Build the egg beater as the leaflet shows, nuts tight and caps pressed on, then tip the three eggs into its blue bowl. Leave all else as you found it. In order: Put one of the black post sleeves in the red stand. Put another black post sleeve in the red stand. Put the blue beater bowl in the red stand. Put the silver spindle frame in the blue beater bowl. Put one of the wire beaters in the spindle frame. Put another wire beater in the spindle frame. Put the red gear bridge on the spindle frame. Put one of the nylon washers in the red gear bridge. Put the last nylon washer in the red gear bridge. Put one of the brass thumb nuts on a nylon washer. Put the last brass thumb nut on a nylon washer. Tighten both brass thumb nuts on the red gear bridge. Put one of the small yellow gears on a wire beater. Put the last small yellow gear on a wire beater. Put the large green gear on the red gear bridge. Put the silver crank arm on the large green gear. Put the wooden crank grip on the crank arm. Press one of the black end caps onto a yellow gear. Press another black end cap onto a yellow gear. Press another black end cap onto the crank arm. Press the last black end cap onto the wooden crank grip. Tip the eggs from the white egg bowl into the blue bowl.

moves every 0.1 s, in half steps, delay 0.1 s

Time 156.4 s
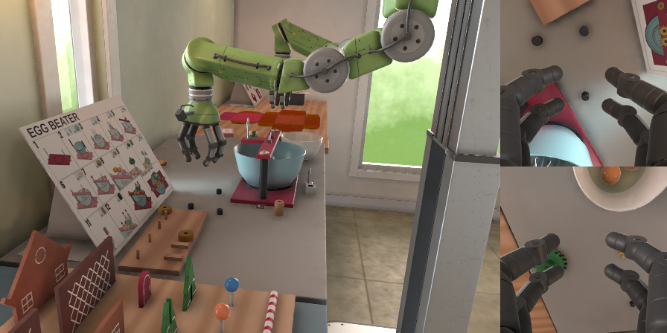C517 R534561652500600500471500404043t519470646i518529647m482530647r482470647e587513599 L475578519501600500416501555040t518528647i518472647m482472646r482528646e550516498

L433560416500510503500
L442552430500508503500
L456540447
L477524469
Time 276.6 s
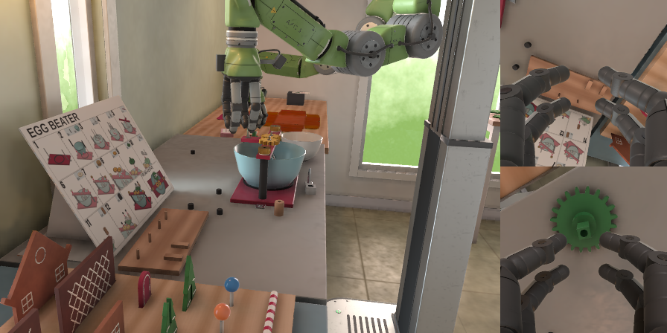C517 R509589680500600500585500448030t518477646i518523646m482523646r482477646e576520642 L502542468500600500527500404027t519521647i518479647m482479647r482521647e566507502

R504504498500480500500t500505499i500492498m500492498r500508498
R504506498500486500500t500502500i500498500m500497500r500502500
R504508498500490500500t500504499i500495499m500495499r500505499
R503516500t500499501i500502502m500502502r500498502
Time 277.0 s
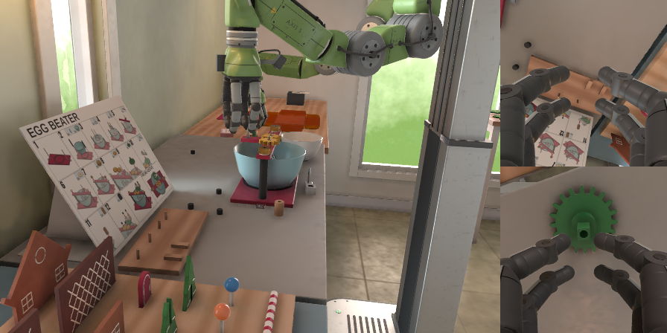C517 R509590680500600500592500460020t518481646i518517645m482518645r482483645e576521642 L502542468500600500527500404027t519521647i518479647m482479647r482521647e566507502

R503524500i500502501m500502501r500498501
R501524499m500502501
R501520499
R501512501
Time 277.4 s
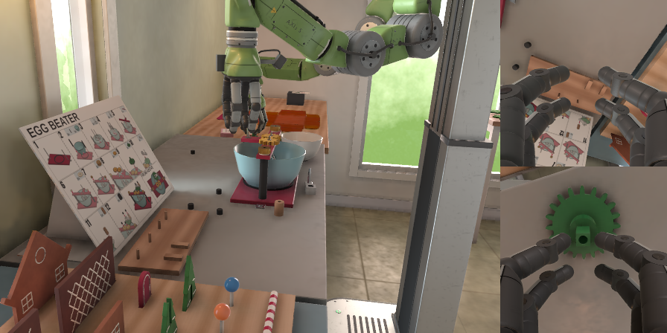C517 R509594679500600500593499462022t518481647i518519647m482519646r482481647e576521642 L502542468500600500527500404027t519521647i518479647m482479647r482521647e566507502

R503506500
R503502500
hold
hold
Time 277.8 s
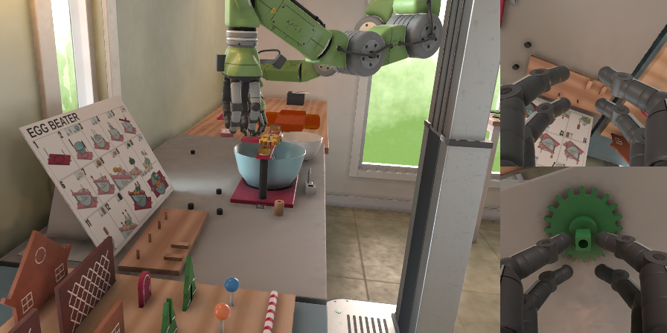C517 R509596679500600500592500462023t518481647i518519647m482519647r482480647e575522642 L502542468500600500527500404027t519521647i518479647m482479647r482521647e566507502

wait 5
Rt500505500i500495500m500495500r500505500
hold
Rt500505500i500495500m500495500r500505500
Rt500505500i500495500m500495500r500505500
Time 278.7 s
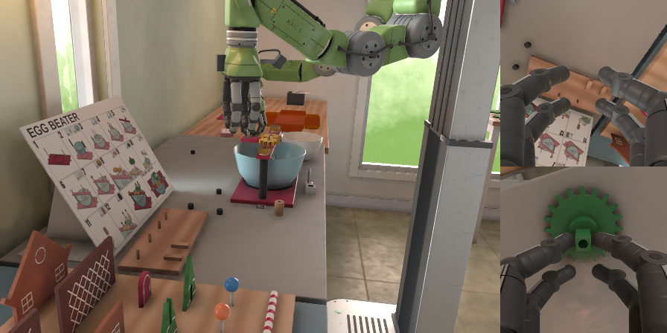C517 R509596679500600500592500462015t518485647i518516647m482515647r482484647e576522642 L502542468500600500527500404027t519521647i518479647m482479647r482521647e566507502

Rt500505500i500495500m500495500r500505500
Rt500500499i500499500m500495500r500505500
Rt500499499m500495500r500505500
Rm500495500r500505500
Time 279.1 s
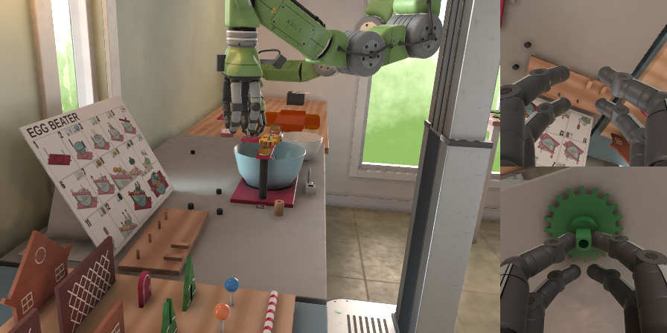C517 R509596679500600500592500462012t518486647i518514647m482510647r482490647e575522642 L502542468500600500527500404027t519521647i518479647m482479647r482521647e566507502

Rm500495500r500505500
Rt500505498i500491497m500494497r500506497
Rt500516493i500475488m500479488r500521488
Rt500526486i500463477m500466476r500534476
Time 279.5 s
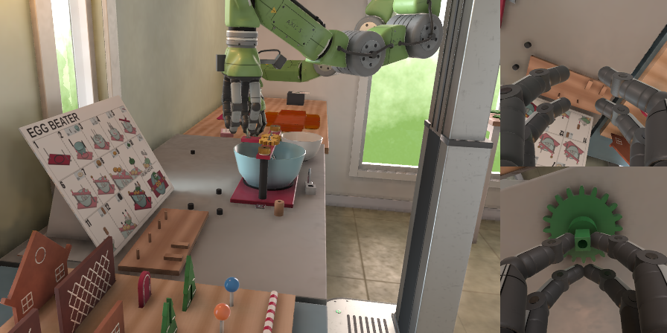C517 R509597679500600500592500462010t518486646i518512647m482506646r482494646e575522642 L502542468500600500527500404027t519521647i518479647m482479647r482521647e566507502

R503490500t500529483i500461473m500464472r500536472
R503474500i500461473m500464473r500536473
R502462491
R501462472
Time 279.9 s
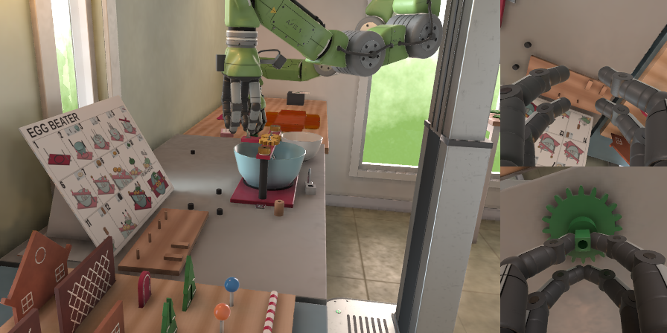C517 R509593679500600500592500462007t518488645i518511646m482504645r482495645e576521641 L502542468500600500527500404027t519521647i518479647m482479647r482521647e566507502

R501464445t500527484
R501458418
R500448401
R501444391500498500500
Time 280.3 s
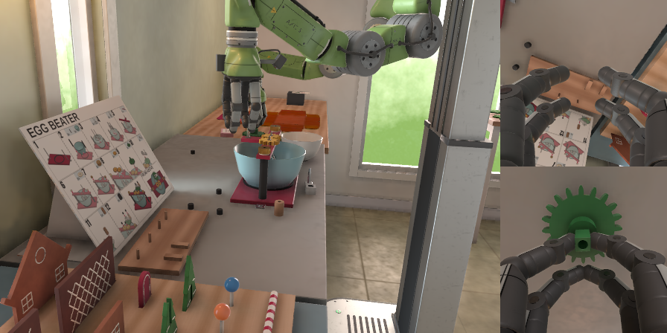C517 R509585666500600500592500462007t518488645i518511646m482504645r482495645e579522636 L502542468500600500527500404027t519521647i518479647m482479647r482521647e566507502

R499442387500496500500
R498442388499494499500
R497442390499492499500
R498440391499490499500
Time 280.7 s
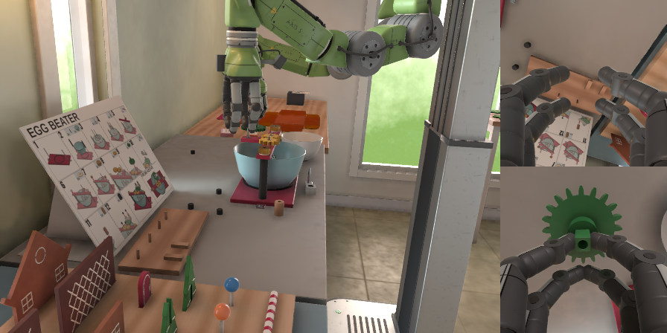C517 R509573643500600501594501465007t518488645i518511646m482504645r482495645e583522627 L502542468500600500527500404027t519521647i518479647m482479647r482521647e566507502

R495438391499490499500
R494436393497490500500
R494436393497490500500
R494434393499488499500
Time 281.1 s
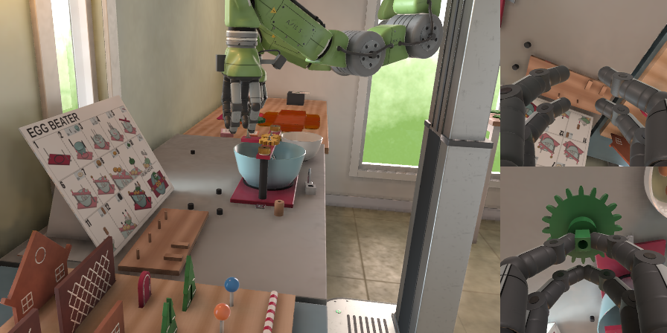C517 R507560621499600501596501472007t518488645i518511646m482504645r482495645e583518620 L502542468500600500527500404027t519521647i518479647m482479647r482521647e566507502

R494436393499488499500
R492440391499490499500
R492448389499490499500
R495456386500490500500
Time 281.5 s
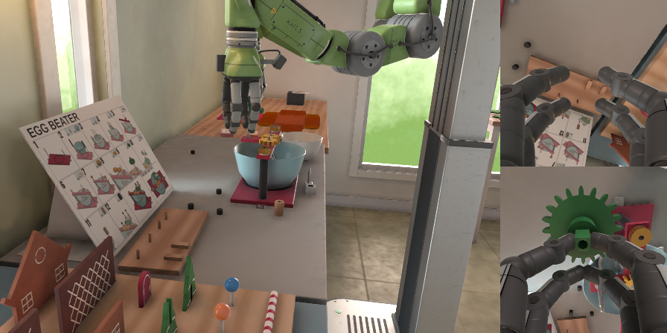C517 R505548598500600501598500479007t518488645i518511646m482504645r482495645e578511613 L502542468500600500527500404027t519521647i518479647m482479647r482521647e566507502

R496466384499490501500
R497476380497492500500
R499486381497494500500
R499494384
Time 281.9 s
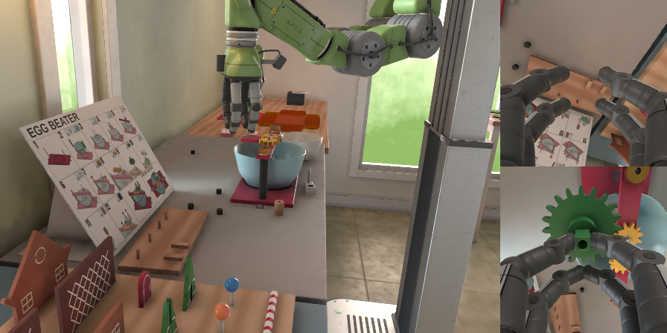C517 R504542573500600501599500486007t518488645i518511646m482504645r482495645e572505602 L502542467500600500527500404027t519521647i518479647m482479647r482521647e566507502

R500498398499498501500
R501502423
R503502452
hold
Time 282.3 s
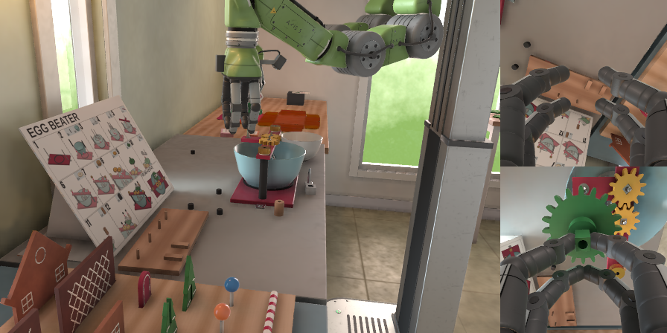C517 R504542553500600501599500487007t518488645i518511646m482504645r482495645e567503591 L502542467500600500527500404027t519521647i518479647m482479647r482521647e566507502

R501498499
hold
R503498503
hold
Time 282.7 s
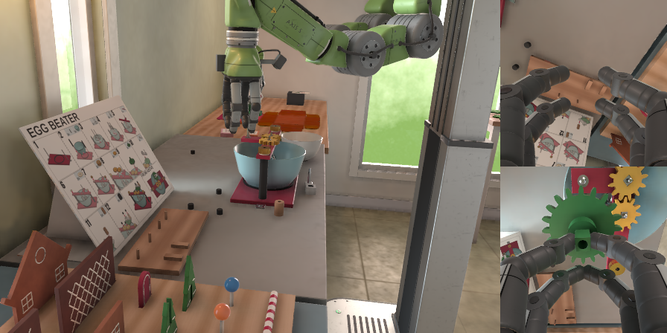C517 R503542551500600500599500487007t518488645i518511646m482504645r482495645e566503590 L502542468500600500527500404027t519521647i518479647m482479647r482521647e566507502

R503498503 L503496500
R504500517
R508502534500500497500
R510504549
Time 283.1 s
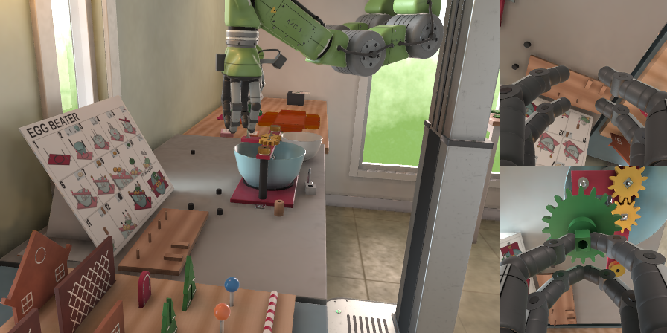C517 R504543553500600500599500487007t518488645i518511646m482504645r482495645e567504590 L502541467500600500527500404027t519521647i518479647m482479647r482521647e566507502

R509506556500500497500
R508506548500500497500
R508506534
R504508517
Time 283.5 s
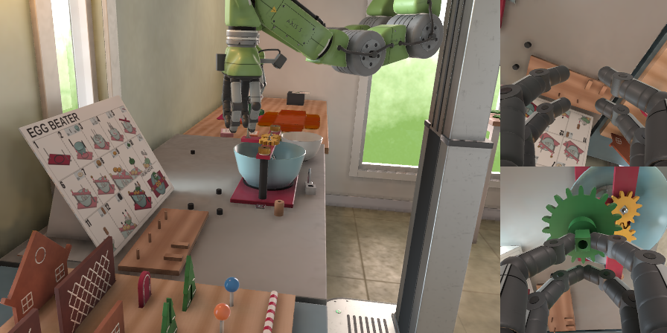C517 R505544563502600500599498487007t518488645i518511646m482504645r482495645e569505596 L502541468500600500527500404027t519521647i518479647m482479647r482521647e566507502

R502510507
R501510501
R504508501
R503506503
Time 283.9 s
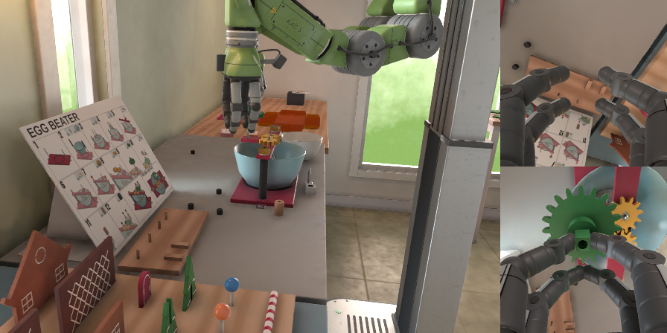C517 R505546564503600500599497487007t518488645i518511646m482504645r482495645e570507597 L502542467500600500527500404027t519521647i518479647m482479647r482521647e566507502

R503506503
R503504503
hold
hold
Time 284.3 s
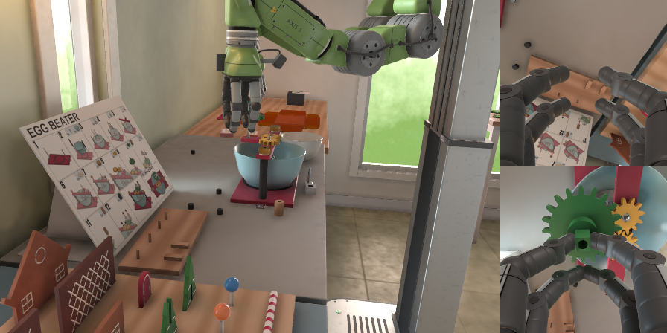C517 R505548564502600500599498487007t518488645i518511646m482504645r482495645e570508597 L502541467500600500527500404027t519521647i518479647m482479647r482521647e566507502

R501508501
R501520501
R503530503 L503498503
R503534503
R503532503
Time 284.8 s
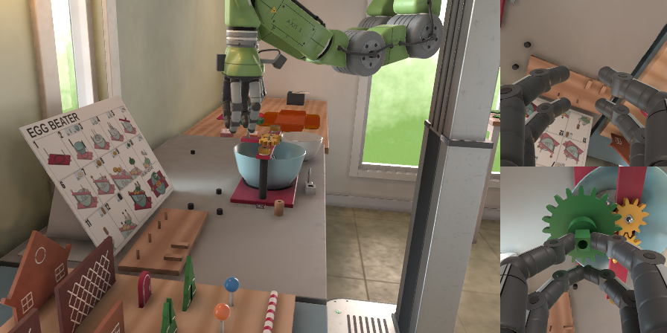C517 R505552564503600500599497487007t518488645i518511646m482504645r482495645e570510597 L502541467500600500527500404027t519521647i518479647m482479647r482521647e566507502

R503526503
R503520503
R503514503
R501506501
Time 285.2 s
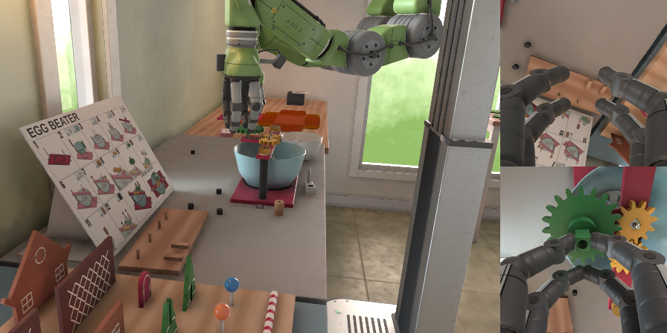C517 R505558564503600500599497487007t518488645i518511646m482504645r482495645e571513598 L502541467500600500527500404027t519521647i518479647m482479647r482521647e566507502

hold
hold
hold
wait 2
R503498503
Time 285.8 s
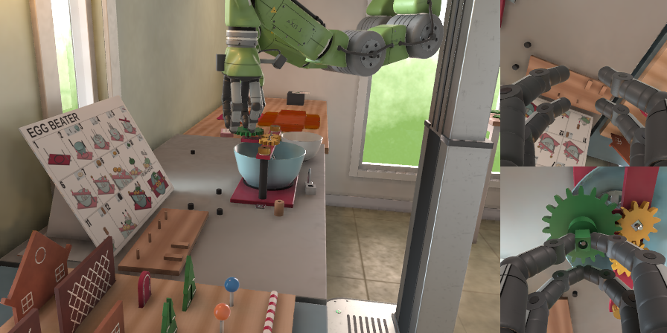C517 R505559564502600500599498487007t518488645i518511646m482504645r482495645e571514598 L502541467500600500527500404027t519521647i518479647m482479647r482521647e566507502

Re497486500
hold
hold
R503498503
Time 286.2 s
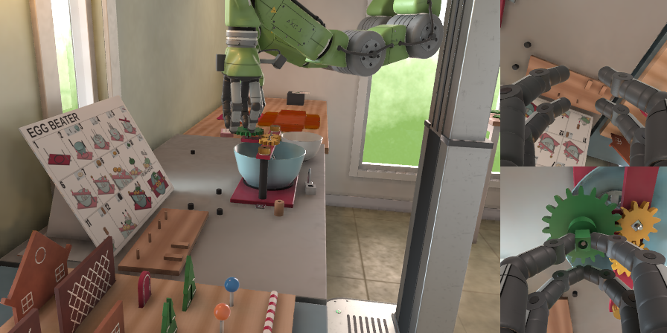C517 R505559564503600500599497487007t518488645i518511646m482504645r482495645e571513598 L502541467500600500527500404027t519521647i518479647m482479647r482521647e566507502

hold
hold
R503502503
R503506503
R503510503
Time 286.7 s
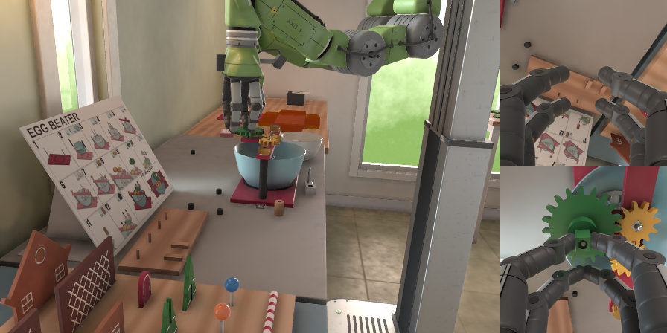C517 R505559564502600500599498487007t518488645i518511646m482504645r482495645e571513598 L502541467500600500527500404027t519521647i518479647m482479647r482521647e566507502

R503510503
R503510503
R503508503
R503506503
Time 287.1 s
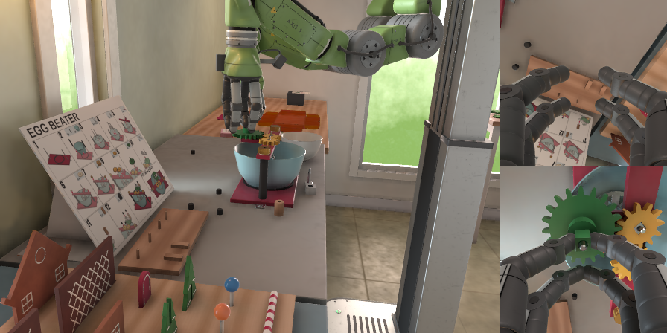C517 R505561564502600500599498487007t518488645i518511646m482504645r482495645e572514598 L502541467500600500527500404027t519521647i518479647m482479647r482521647e566507502

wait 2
R503498503t500521490i500468482m500472482r500528482
R501496501t500507497i500488495m500489495r500511495
Rt500499500i500501500m500501500r500499500
R503494503
